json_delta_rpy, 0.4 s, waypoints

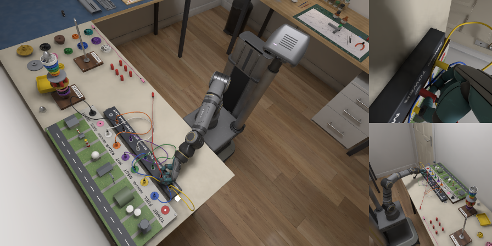R 581 176 46, 73 -47 -50, 50 86 -7, 0, tips 15 31 89, 15 48 91, 5 37 53. Base. Camera 805 411 987, -43 -33 -84, -75 65 13

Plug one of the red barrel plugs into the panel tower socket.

{"arm": {"position": {"x": -1.1, "y": -4.3, "z": -8.0}, "rotation": {"roll": -0.3, "pitch": 0.3, "yaw": 0.0}, "thumb": {"thumb_x": 3.8, "thumb_y": 21.4, "thumb_z": -14.4}, "index": {"index_x": 6.0, "index_y": -23.2, "index_z": -18.0}, "middle": {"middle_x": 0.4, "middle_y": -0.9, "middle_z": 0.7}}, "base": {"forward": -0.2, "left": -0.2, "turn_left": 0.0}}
